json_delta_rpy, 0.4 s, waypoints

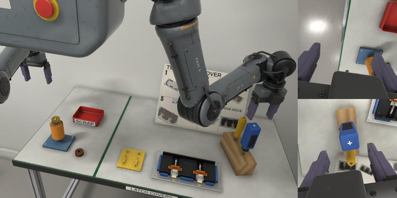R 298 -615 1082, 1 0 -100, -34 94 0, 70. L 360 308 1029, 0 -6 -100, -1 -100 6, 94. Base. Camera -504 -308 1614, 82 11 -56, 19 -98 8

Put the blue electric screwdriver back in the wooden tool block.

{"done": true}
